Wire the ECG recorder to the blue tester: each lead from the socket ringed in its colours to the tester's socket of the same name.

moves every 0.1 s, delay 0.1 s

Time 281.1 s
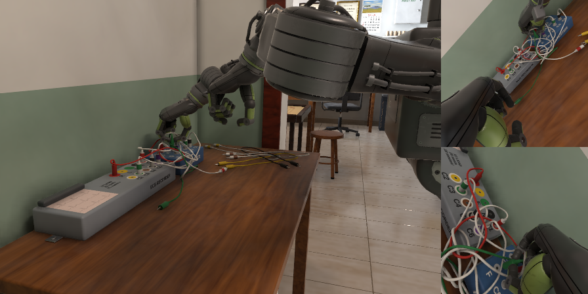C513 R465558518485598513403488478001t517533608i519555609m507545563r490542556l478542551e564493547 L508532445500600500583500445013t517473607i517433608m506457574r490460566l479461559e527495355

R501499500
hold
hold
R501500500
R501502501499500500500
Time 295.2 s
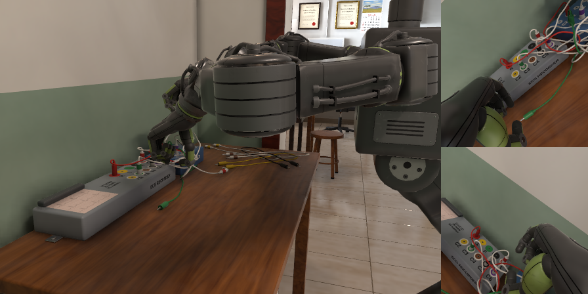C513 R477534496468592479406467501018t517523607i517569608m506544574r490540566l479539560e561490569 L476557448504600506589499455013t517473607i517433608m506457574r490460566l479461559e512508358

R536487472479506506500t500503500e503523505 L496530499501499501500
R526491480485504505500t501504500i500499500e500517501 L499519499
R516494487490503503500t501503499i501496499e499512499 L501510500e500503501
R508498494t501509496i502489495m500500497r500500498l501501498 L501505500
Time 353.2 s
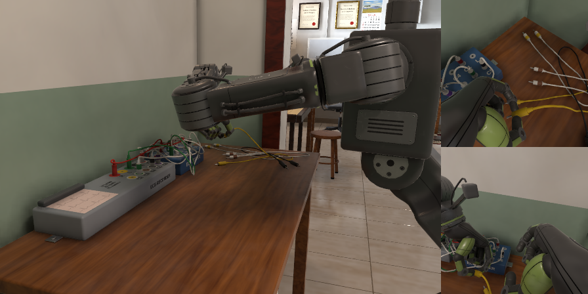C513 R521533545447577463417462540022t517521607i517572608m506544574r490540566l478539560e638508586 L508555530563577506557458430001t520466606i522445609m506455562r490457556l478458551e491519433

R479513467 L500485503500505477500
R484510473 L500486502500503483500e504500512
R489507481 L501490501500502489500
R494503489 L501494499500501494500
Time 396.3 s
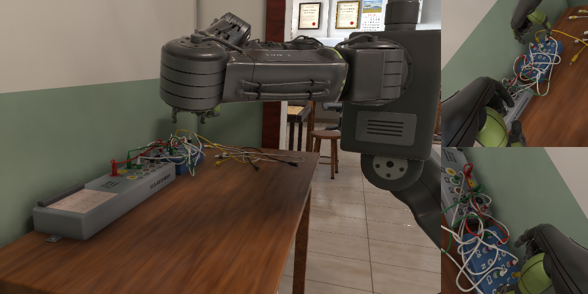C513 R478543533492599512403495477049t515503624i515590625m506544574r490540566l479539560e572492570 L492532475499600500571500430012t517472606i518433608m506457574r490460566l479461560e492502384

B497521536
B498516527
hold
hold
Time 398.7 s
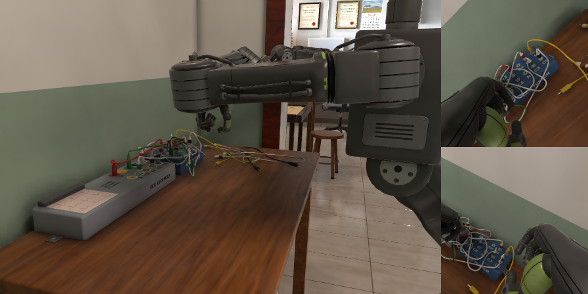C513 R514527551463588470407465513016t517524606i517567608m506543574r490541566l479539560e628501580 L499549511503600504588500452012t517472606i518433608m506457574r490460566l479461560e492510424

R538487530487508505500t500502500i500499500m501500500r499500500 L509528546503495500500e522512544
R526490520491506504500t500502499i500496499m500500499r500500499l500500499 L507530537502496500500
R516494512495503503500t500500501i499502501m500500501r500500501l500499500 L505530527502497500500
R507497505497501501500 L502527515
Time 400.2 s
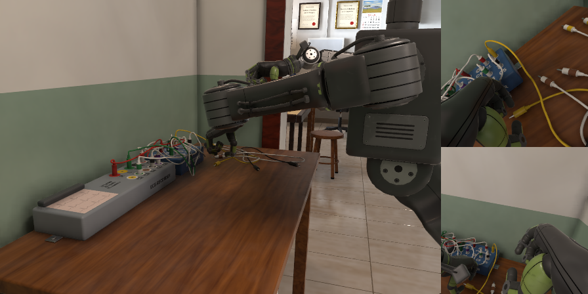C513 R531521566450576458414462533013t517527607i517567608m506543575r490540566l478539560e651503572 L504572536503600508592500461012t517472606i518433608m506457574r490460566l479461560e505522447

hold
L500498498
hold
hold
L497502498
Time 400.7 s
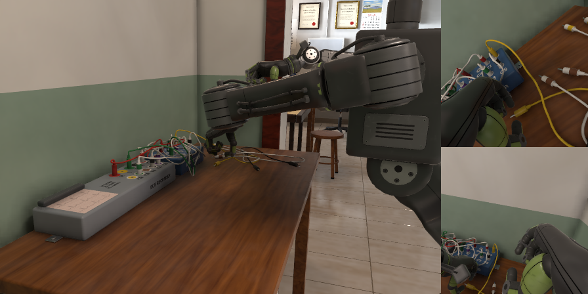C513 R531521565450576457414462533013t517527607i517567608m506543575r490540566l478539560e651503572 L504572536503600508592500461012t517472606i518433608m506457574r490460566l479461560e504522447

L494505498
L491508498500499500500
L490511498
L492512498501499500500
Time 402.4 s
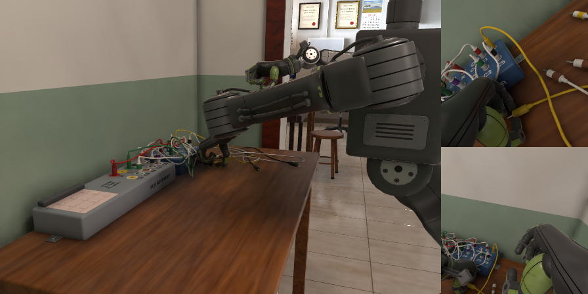C513 R531521565450576457414462533013t517527607i517567608m506543575r490540566l478539560e651503572 L498581535503600508593501462003t518467607i518441608m506457574r490460566l479461560e505526445

Lt501497498i501504498m500500499r500500499l500499499
L501500499t501493496i501508495m500500497r500500497l501500497
Lt501490495i502510494l501500497
L501500499m500500497r500500497l501500497
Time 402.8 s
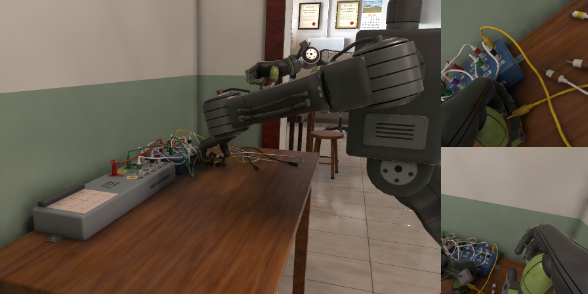C513 R531521565450576458414462533013t517527607i517567608m506543575r490540566l478539560e651503572 L499581535503600508593500462001t518466606i519444608m506457573r490460565l479461559e505526445

L501500499m500500497r500500497l501500497
L501501499m500500497r500500497
Li501509495m500500497r500500497l500500498
hold
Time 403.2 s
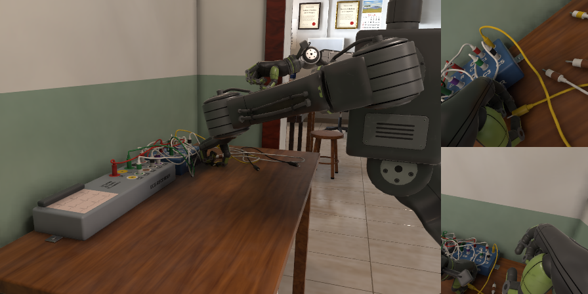C513 R531521565450576458414462533013t517527607i517567608m506543575r490540566l478539560e651503572 L499581535503600508593500462000t518465605i519444607m506457569r490460561l480461555e505526445

Lm500500497r500499497l500499498
hold
Li502509496m500500497l500499498
L500500499
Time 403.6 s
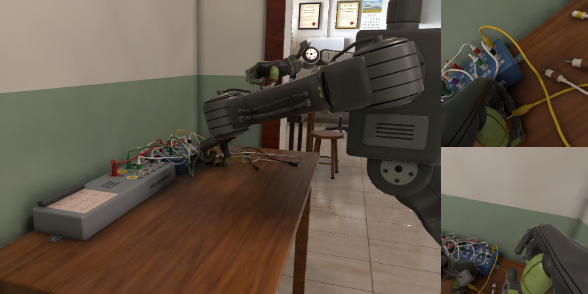C513 R531521565450576458414462533013t517527607i517567608m506543575r490540566l478539560e651503572 L499581535503600509593500462000t518465606i519444607m506457566r491460558l479460553e505526445

Lm500499498r499499499l500499499
hold
hold
Rt499494501i499506500 L501500496m500499499r500498499l500499499
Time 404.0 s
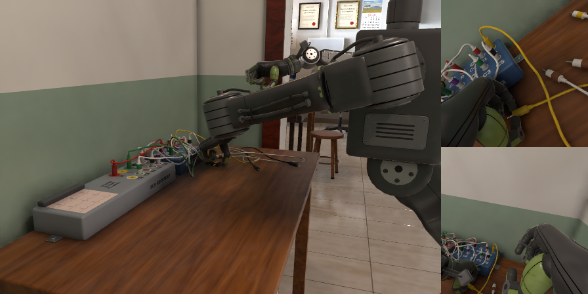C513 R531521565450576458414462533013t517527607i517567608m506543575r490540566l478539560e651503572 L499581535503600508593500462000t518465606i520444608m506456563r490459557l479459551e505526445

L502500492
Rt500495500 L503500486
Rt500498499i500501500 L503499480
L503498475
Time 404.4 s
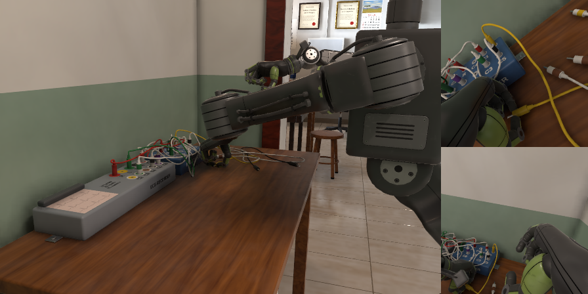C513 R531521565450576457414462533021t516522607i517572608m506543575r490540566l478539560e651503572 L499581532503600509593500462001t518465606i520444608m506455562r490457556l478458551e504527443

L503497473
L504496473
L505496473
L505496473e491497481
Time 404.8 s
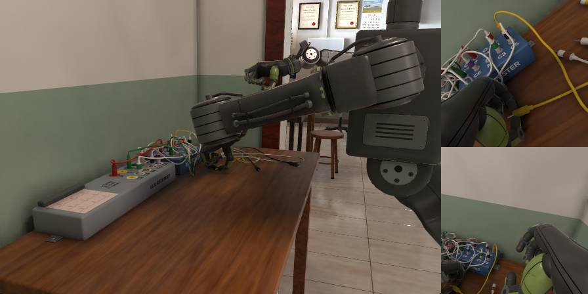C513 R531521565450576457414462533022t516521607i517572608m506543575r490540566l478539560e651503572 L501580522503600509593501462001t518465606i520444608m506455562r490457556l478458550e499528434

R500499498 L504497473
R498500494 L504497473
R495501489 L505497473
R490503481 L504494475
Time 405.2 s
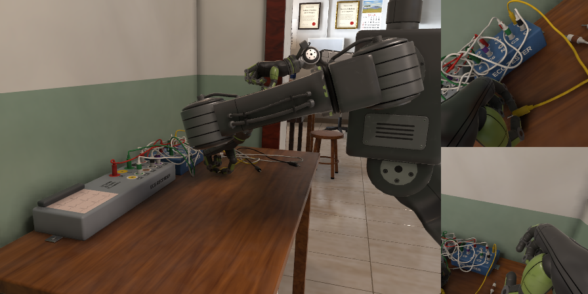C513 R531521565450576458414462533022t516521607i517572608m506543575r490540566l478539560e651503573 L503579510503600509593501462001t518465606i520444608m506455562r490457556l478458550e496527424

R486506474 L503491479
R482508467 L502486484500500499500
R479509462 L501482489500501498500
R477509460 L498476494502503495500e494486488
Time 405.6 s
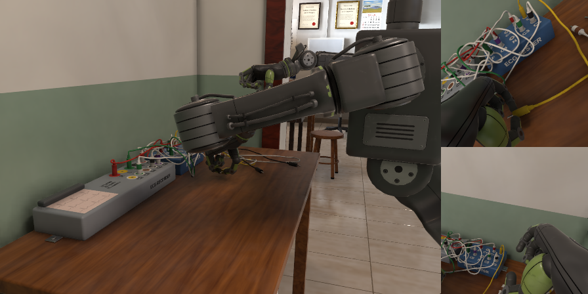C513 R525524555451576458414462533022t516521607i517572608m506543575r490540566l478539560e645503575 L504576502503600509593500462001t518465606i520444608m506455562r490457556l478458550e493527417

R477510460 L494472497504506491500e493484482
R478510460501501500500 L489470497507509485500
R478509459e458502510 L486472496509512481500
R477508460 L484475496510514478500
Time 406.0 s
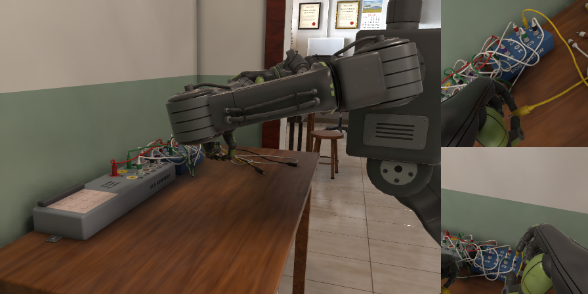C513 R515529538451576458413462533022t516521607i517572608m506543575r490540566l478539560e630504580 L502565500517598513588490454001t518465606i520444608m506455562r490457556l478458550e491521409

R477509461 L484480497510515476500
R478510461 L483486497509515475500
R479510460 L483489498508514476500
R478509460e448512493 L485489499506513477500
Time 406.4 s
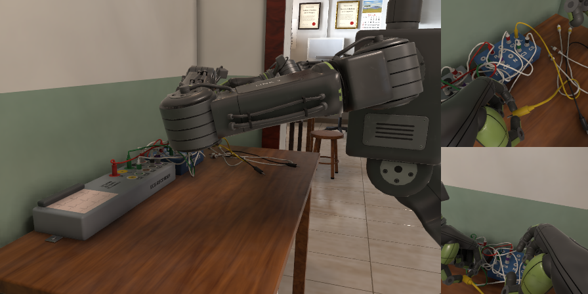C513 R505533521451576458413462533022t516521607i517572608m506543575r490540566l478539560e610507582 L496556499552583518569470434001t518465606i520444608m506455562r490457556l478458550e491521398

R478509461e449512489 L487488499505513478500
R481508466e456512487 L490488498504512480500
R485507471e464512486 L492488499503510483500
R490505479e475506490 L495491499502507489500
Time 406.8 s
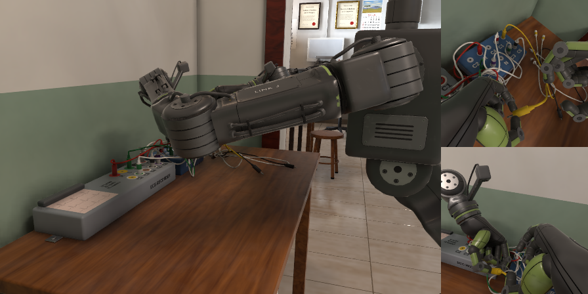C513 R496538505451576458414462533022t516521607i517572608m506543575r490540566l478539560e589512577 L491550499579561511544457421001t518465606i520444608m506455562r490457556l478458550e491524403

R494503487e484505492 L498493499501504493500
R498500493e493503497
hold
hold
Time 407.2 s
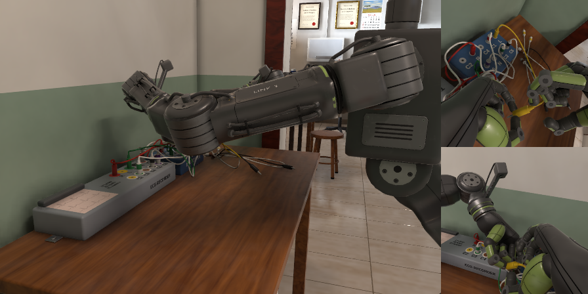C513 R492539498450576459414462533022t516521607i517572608m506543575r490540566l478539560e581515574 L490547498586550506532454417001t518465606i520444608m506455562r490457556l478458550e492524408

L500499500
hold
hold
L501499499
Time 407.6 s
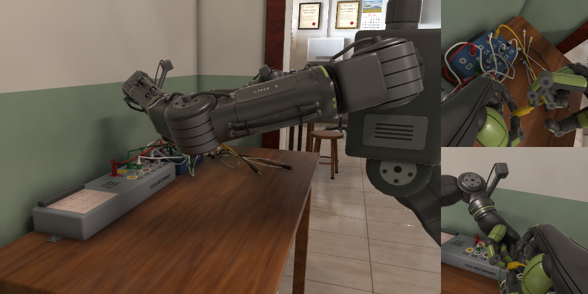C513 R493539498450576459414462533022t516521607i517572608m506543575r490540566l478539560e581514574 L490547499586551506533454418001t518465606i520444608m506455562r490457556l478458550e492524409

hold
R501499500
hold
R501499500
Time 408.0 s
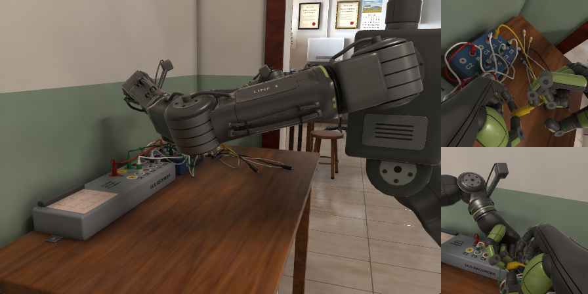C513 R493539499450576459414462533022t516521607i517572608m506543575r490540566l478539560e581514574 L490547498586551506533454418001t518465606i520444608m506455562r490457556l478458550e492524409

hold
hold
hold
hold
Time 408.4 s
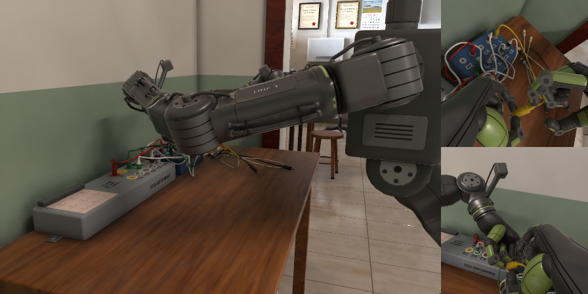C513 R493539499450576459414462533022t516521607i517572608m506543575r490540566l478539560e581514574 L490547498586551506533454418001t518465606i520444608m506455562r490457556l478458550e492524409

hold
hold
R499502501501501500500t500504500i500496500
R496504502503501499500t501505500i501495500
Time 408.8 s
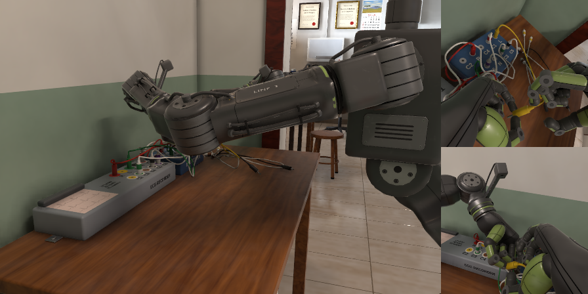C513 R493539499450576459414462533022t516521607i517572608m506543575r490540566l478539560e581514574 L490547498586551506533454418001t518465606i520444608m506455562r490457556l478458550e492524409

R494506503504502499500i501495500
R492507502504502499500i501496500
R493508500503502499500t500502500i500498500
R495506498t500502500
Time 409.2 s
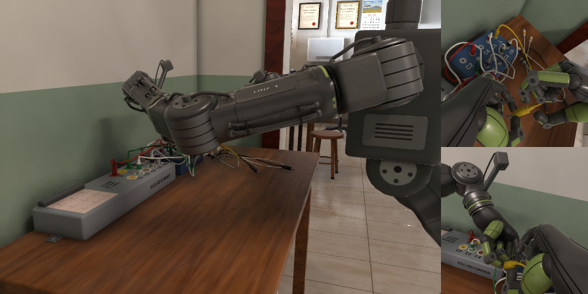C513 R489543500451579464414461533014t517526607i518566608m506543575r490540566l478539560e579515573 L490548498586551506533454418001t518465606i520444608m506455562r490457556l478458550e492524409

R498504497t500499499i500498499m500500499l501500499
R499502497t500503498i501493498m500500497r500500498l501500498
R500501498t500501499i500498499m500500499r499500500l500500499
Rt500505499i500496499m500500499r500500499l500500499
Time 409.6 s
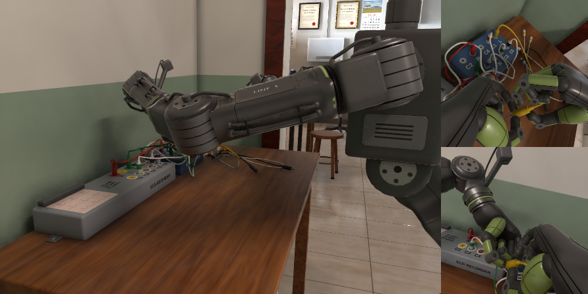C513 R488545499451580465414461533009t517528605i518562607m506543573r490540565l479539559e577516572 L490547498586551506533454418001t518465606i520444608m506455562r490457556l478458550e492524409

Rt500499501i499504501m500500502r500500501l500500501
Rt500499501r500500501
hold
Rt500504501i500496501
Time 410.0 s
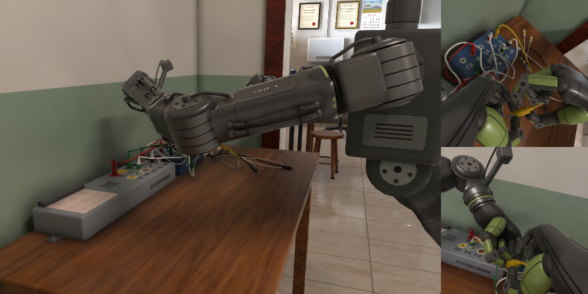C513 R488545499451580465414461533010t517529606i518565607m506543574r490540566l479539559e577517572 L490548498586551506533454418001t518465606i520444608m506455562r490457556l478458550e492524409

hold
Rt500504500
Rt500498500i501494500
Ri501494499
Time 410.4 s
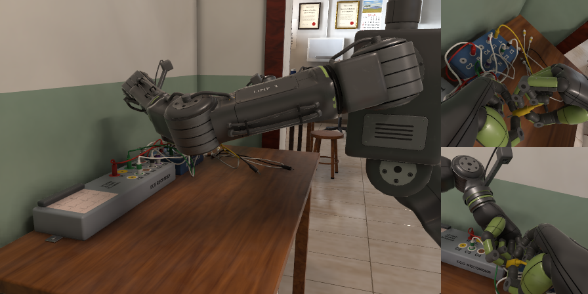C513 R488545499451580465414461533006t517531607i518561608m506543574r490540566l479539560e577517572 L490547498586551506533454418001t518465606i520444608m506455562r490457556l478458550e492524409

Ri501494499
Ri500495499
Ri500495500
Rt500501499i500499500
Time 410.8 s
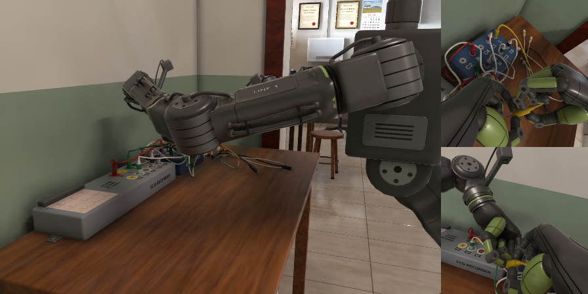C513 R488545500451580465414461534005t517529607i519554608m506543574r490540566l479539560e577517572 L490547498586551506533454418001t518465606i520444608m506455562r490457556l478458550e492524409

Rt501510496i501493496m500500498r500500499l500500499
Rt502517492i503487490m500500497r500500497l501500497
Rt503521489i504482487m500500497
Rt503520489i505481486m500500497r500500497
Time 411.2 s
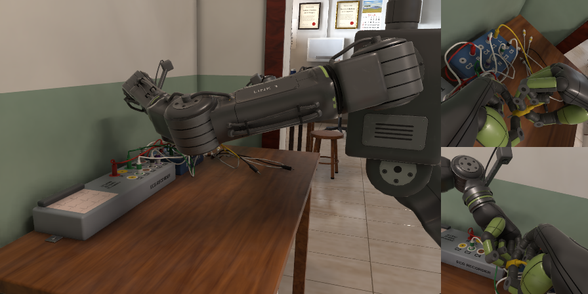C513 R488545499451580465414461534002t517532606i519555609m506544572r490540564l479539558e577517572 L490548498586551506533454418001t518465606i520444608m506455562r490457556l478458550e492524409

Rt503520488i505480485m500500497r500500497l501500498
Rt502516491i504482488m500500497l500500498
Rt501512493i503486491m500500497r500500497l500500498 Lt501491496i501510494
R500500499t501510495i503488493m500500497l500500498
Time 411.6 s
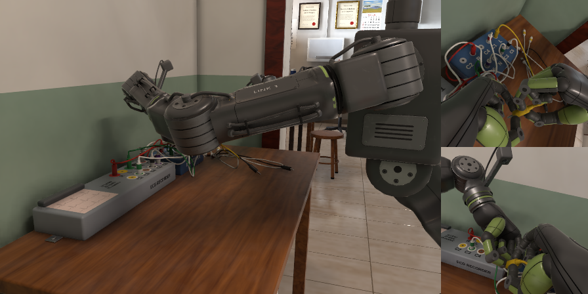C513 R488545499451580465414461533001t518533607i518555609m506544569r490540561l479539555e577517572 L490548498586551506533454418001t518465606i520444608m506455562r490457556l478458550e492524409

Rm500500497r500501497l500501498
Rt501512493i503486491m500500497l500501498
R500501499t502514492i504484489m500500497r500501498l500501498
Rt502516491i504482488m500500497r500501498
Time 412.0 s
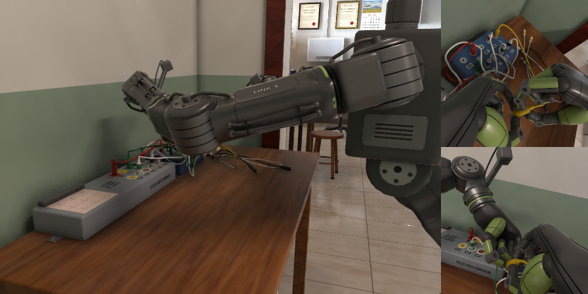C513 R488545499450580465414461533001t518533607i518555609m506544566r490541558l478540553e577517572 L489548498586551506533454418001t518465606i522444608m506455562r490457556l478458550e492524409

Rt502518490i504481487m500500497l500501499
Rt502520488i505479485r499501499l500501499
Ri505479484m500501498r499502499
hold
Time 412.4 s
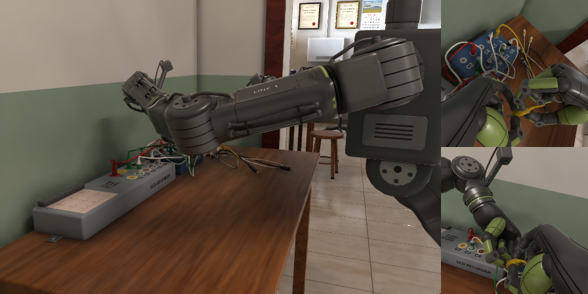C513 R488545499450580465414461533001t518533607i519555609m507545564r490542556l478541551e577517572 L489548498586551506533454418001t518465606i522444608m506455562r490457556l478458550e492524409

L501499499
hold
hold
R500500499
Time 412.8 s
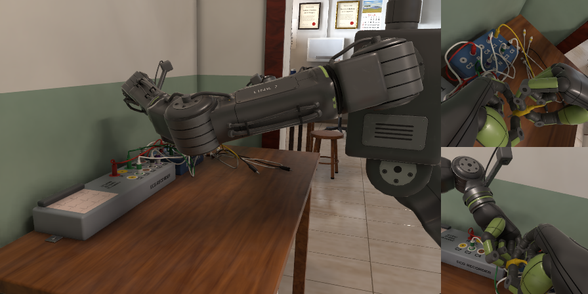C513 R488545499450580465414461533002t518533607i518555609m506546563r490543556l478542551e577517572 L489548498586551506533454418001t518465606i522444608m506455562r490457556l478458550e492524409

hold
Lt501495498i499506497
Lt501500500i500501500
Lt500502500i500498500
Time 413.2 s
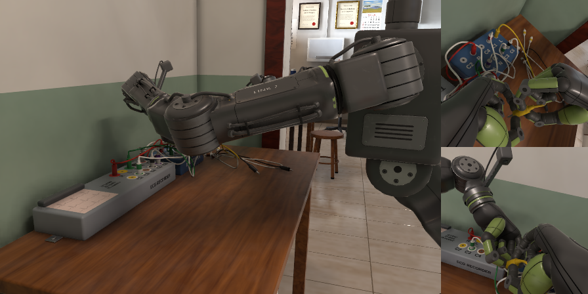C513 R488545499451580465414461533002t518533607i518555609m506546563r490543556l478542551e577517572 L489548498586551506533454418001t518465606i522444608m506455562r490457556l478458550e492524409

Lt500504500i501496500
Lt499507498i500490499m500501503r500501502l500501501
Rt502517490i504482487m500500499 Lt500508502i498489499m500501506r500503503l501502505
Rt501512493i503486491m500500498r500501499l500501499 Lt500503501i496494500r500502506l500501504
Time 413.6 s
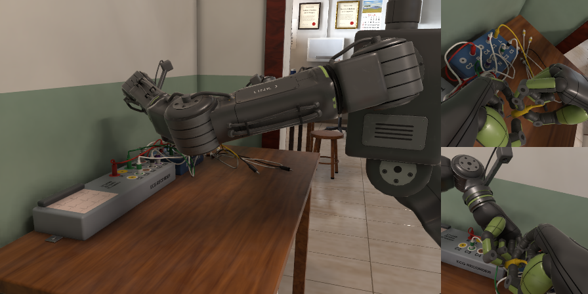C513 R488545499451580465414461534002t518533607i518555609m506546563r490543556l478542551e577517572 L490548498586551506533454418010t517471605i522436608m506456564r490458557l478459551e492524409

Rt501510495i503488493 Li497499500m500500506r500501504l501502504
Rm500500499 Li498501500m500500506r500500503l500501504
Rl501500500 Li499501500r500500502l501501504
L499498499m500500503r500500502l500500503
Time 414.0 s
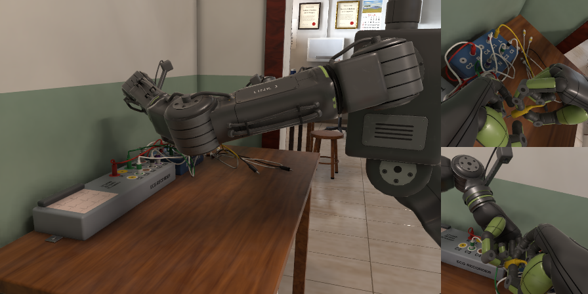C513 R488545499451580465414461534002t518533607i518555610m506546563r490544555l478543550e577517571 L489548498586551506533454418013t518473607i518433608m506456572r490460562l479461557e492524408

Rt501511494i503487492r500499501l501499501 L497497499r500500502
L492495496r500500502l500500501
L486492491500500502500r500500502
R498498498502499499500t501512493i503486491 L484489482499499505500
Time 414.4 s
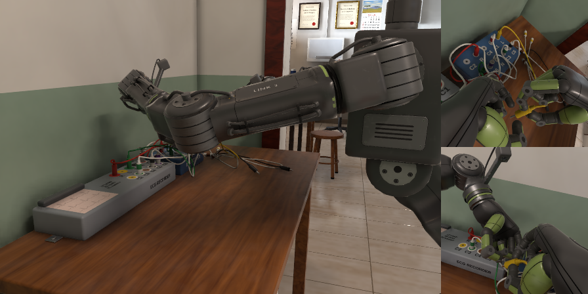C513 R488545499451580465414461534002t518533607i518555610m506546563r490543556l478542551e577517571 L487547497586551506533454418013t518473607i518433608m506456574r490460565l478461559e491523409

R493496496504498498500 L486486469498498510500
R484493491507495496500i503485490 L493484455497497515500
R474490487511492493500t501513493 L501483442496496519500
R465487483515490491500t501514492i503484489 L507483435496496522500e510483429
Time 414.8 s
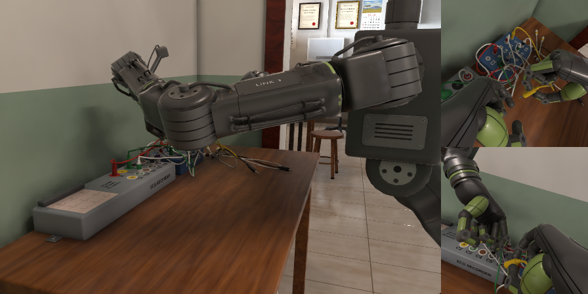C513 R483544497456584469411463526002t518533607i519555610m506546563r490543556l478542551e572514570 L482542482575565507544458421013t518473607i518433608m506456574r490460566l479461560e490519397

R457485479519488489500t502515491i503483488 L509483433496496524500e517479429
R454486478520488488500t502517490i504481487 L510483433495495524500
R454490478519488489500t502519488i504480485 L511483433495495523500
R455498479517489490500t503521487i505478483 L511484434495496523500
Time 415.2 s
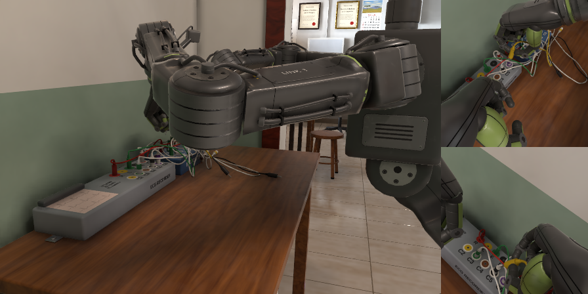C513 R465539489475596488403475501002t518533607i518555610m506546563r490543556l478542551e555497556 L484536453547588507563472427013t518473607i518433608m506456574r490460566l479461560e498511366

R456505481516490492500 L511484435495496524500
R459511483514492493500 L511485438495496522500
R465515485511493494500e475519442 L511487444496496520500
R473517488508495496500e483519449 L509490456496497516500
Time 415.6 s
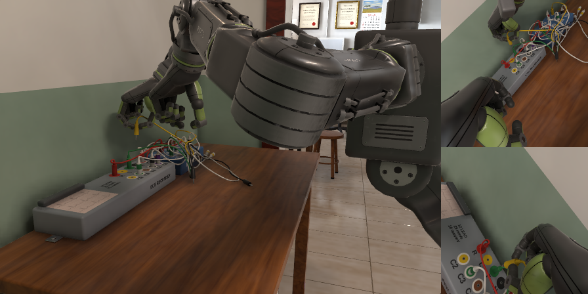C513 R446542481488599507402489483002t518533607i519555610m506546562r490543556l478542551e540493531 L487530426514599503574491433013t518473607i518433608m506456574r490460566l479461560e518504341

R482518493506497497500e491514459 L506492471497498511500
R490514497504498499500e494510473 L503495485499499506500
R496509499e497508487 L501497495
R500505501
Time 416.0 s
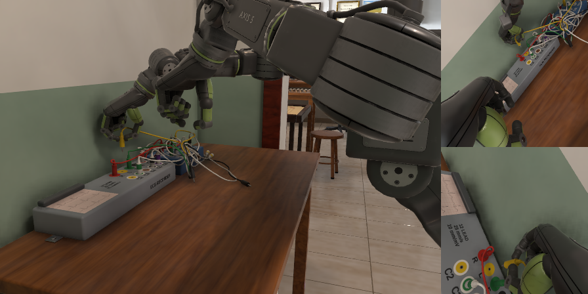C513 R439549478492599514403495477002t518533607i519555610m506546562r490543556l478542551e535500514 L488528414499600501576501436013t518473607i518433608m506456574r490460566l479461560e535500331

hold
hold
hold
hold
hold
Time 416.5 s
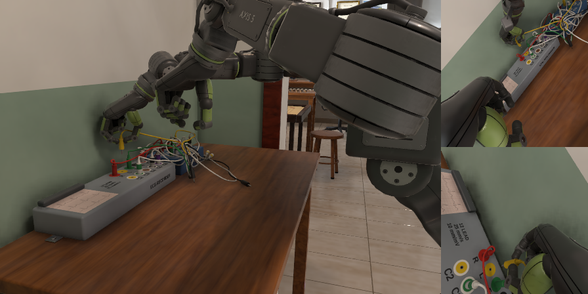C513 R439550478491599514403495477002t518533607i519555610m506546562r490543556l478542551e535501514 L488528414500600501576501436013t518473607i518433608m506456574r490460566l479461560e535500330

hold
R502498501 L502498502
hold
R502499501
R502499501 L501499501
